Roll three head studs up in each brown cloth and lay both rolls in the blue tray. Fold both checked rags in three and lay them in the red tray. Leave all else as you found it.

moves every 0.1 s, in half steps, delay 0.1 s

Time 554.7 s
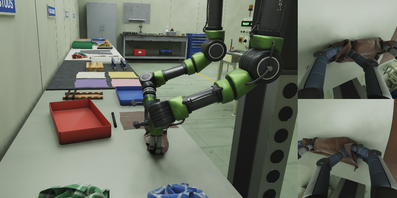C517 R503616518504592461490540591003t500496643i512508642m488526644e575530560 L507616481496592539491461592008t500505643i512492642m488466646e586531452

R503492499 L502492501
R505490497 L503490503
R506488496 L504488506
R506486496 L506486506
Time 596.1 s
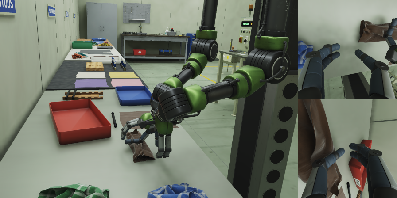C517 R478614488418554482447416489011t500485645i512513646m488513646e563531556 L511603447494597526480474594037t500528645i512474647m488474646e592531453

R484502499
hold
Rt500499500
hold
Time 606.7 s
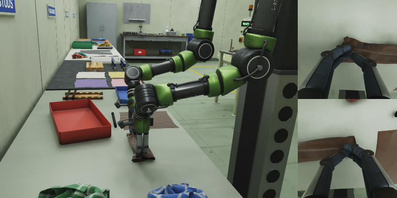C517 R485616513500600500478500598000t500500645i512501647m488502646e559531557 L494616464500600500478500598000t500503644i512499646m488499646e579530451

Lt500492496i500509497m500509497
Lt500484491i500516493m500516493
Lt500481489i500519491m500519491
hold
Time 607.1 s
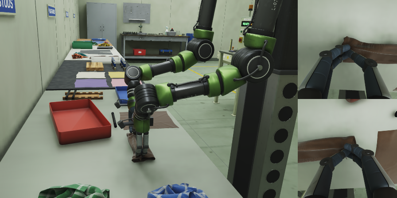C517 R485616513500600500478500598000t500500645i512501647m488502646e559531557 L494616464500600500478500598000t500502643i512499646m488499646e579530451

Lt500482490m500517491
Lt500498499i500500499m500500499
Lt500501501i500497500m500497500
Lt500503501i500496500m500496500
hold
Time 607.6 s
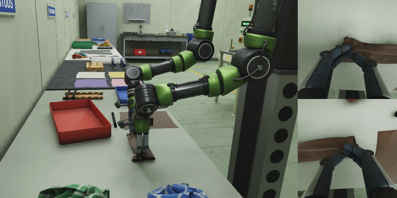C517 R485616513500600500478500598000t500500645i512501647m488502646e559531557 L494616464500600500478500598000t500503644i512498646m488498646e579530451

Lt500501500i500499500m500499500
Li500501500m500501500
Li500501500m500501500
Li500501500m500501500
Li500499500m500499500
Lt500501500
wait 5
Lt500502500
hold
hold
hold
Lt500501501
hold
hold
R500494500 L502494501
R497488501 L503486503
R497478501 L503478503
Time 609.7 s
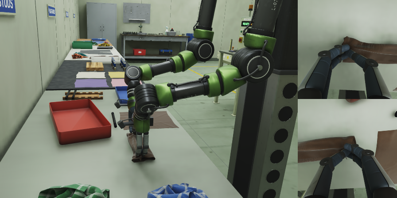C517 R485616513500600500478500598000t500500645i512501647m488502646e559531557 L494616464500600500478500598000t500504643i512496646m488496646e579530451

R496470501 L505470504
R497466501 L505466504
R497464501 L505464504499500502500
R499464502 L505464504
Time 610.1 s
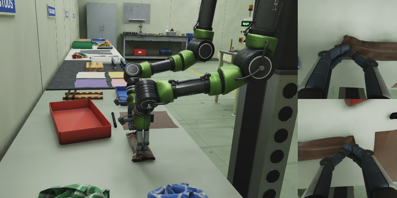C517 R484612513500600500478500598000t500500645i512501647m488502646e559531558 L495612464500600500478500598000t500504643i512496646m488496646e581531452

R499466502 L507466504
R501466503t500495501i500503500m500502500 L509468505t500502500
R503468503 L509468505i500499500
R503466503m500501500 L509468505
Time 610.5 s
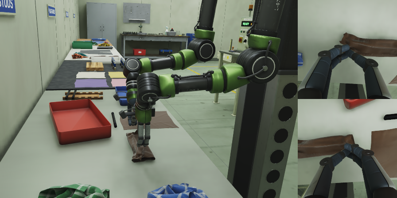C517 R484607514500600500478500598000t500499645i512502647m488503647e560531558 L495607465499600500478500598000t500504643i512496646m488496646e584531452

R503468503 L509470503
R506468502t500502499i500498499m500497499 L509470503t500501501
R506470502t500501499i500499499m500498499 L511472504
R508474503t500499500i500500499m500499500 L511476504
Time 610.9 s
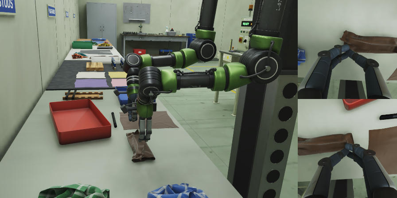C517 R484602514500600500478500598000t500496645i512503647m488504646e562531558 L496602465499600500478500598000t500505643i512496646m488496646e586531452

R506480502t500499500i500501500 L509480503
R506488502i500500499
Rt500501500
hold
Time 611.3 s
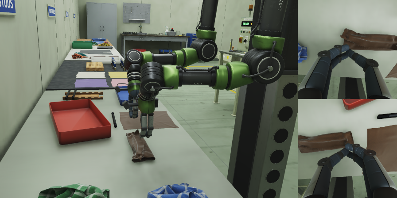C517 R485598514500600500478500598000t500496645i512503646m488504647e563531559 L498598466499600500478500598000t500504643i512496646m488496646e588531452

Rm500499499
Rt500500499i500500501
hold
Ri500499500
Rt500501500
hold
R502500501500498500500t500499500i500502500m500501500 L503500499500504500500t500502501i500499501m500498501
R504500501502492501500t500488501i500512501m500511501 L503500499499510502500t500509501i500491501m500491501
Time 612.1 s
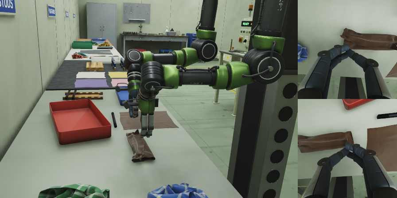C517 R485598514500600500478500598000t500496644i512503646m488504646e563531559 L498598466499600500479500598000t500505643i512496646m488496646e588531452

R504502501501482503500t500477501i500524501m500521501 L503502499497518503500t500519502i500485501m500482501
R506504502503472505500t500474501i500527501m500525501 L501504498494528504500t500520501i500481500m500481500
R505508504504464508500t500481500i500519500m500519500 L501506498494536504500t500513501i500486500
R505508504503458509500 L501508498494542506500i500492500
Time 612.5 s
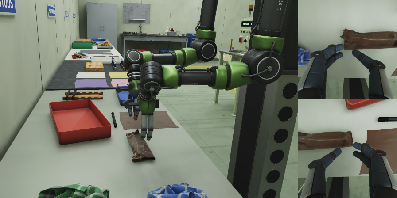C517 R485599514498600501469499595035t500473646i512526648m488524647e562531559 L498599466498600498488501599026t500523645i512480647m488479647e587531452

R503510503503456509500 L499508497494544506500i500497500m500498500
R504510501501456509500t500499500i500500499 L498510499494544506500
R502510501501456509500t500501500 L498510499496544507500
R503512499501456509500t500501500 L496510499496544507500t500499500i500501500
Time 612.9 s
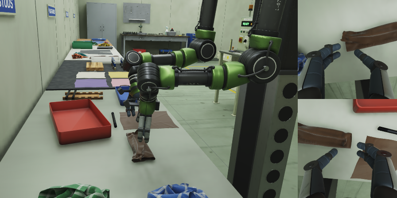C517 R486601515492600501446495584047t500467645i512531647m488531647e561531558 L497601465493600496514505599033t500526645i512475647m488476647e584531452

R503512499500456506500 L496510499496544507500m500501500
R501512498500456506500 L494510500498544506500
R501512498498456506500 L493512502498544506500
R501512496498456506500 L492512504498544506500
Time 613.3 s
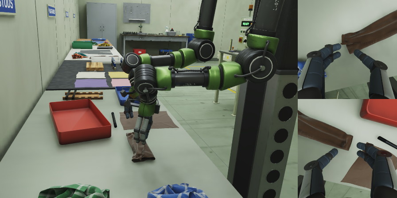C517 R486602515489599499430493571047t500467645i512531646m488531647e559531558 L496602465489599496534507594032t500525645i512476647m488476647e582531452

R501512496498456506500 L492512504500544506500
R502514494496456505500 L494512504500546506500
R502514494496454505500 L494514504503546505500
R502516494497454503500 L494514504503544505500
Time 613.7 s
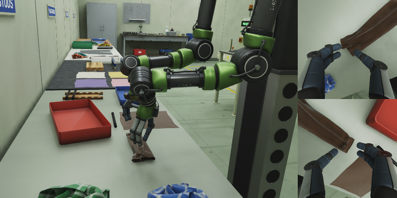C517 R485604514486599495415491552047t500467645i512531646m488531647e557530557 L495604466485599499556509583031t500525645i512476647m488476647e579530452

R504516495497454503500 L494516504503544505500
R504516495496456501500 L496518505503544503500
R504516495496456501500 L496518505503544503500
R506518496496456501500 L498516506504544501500
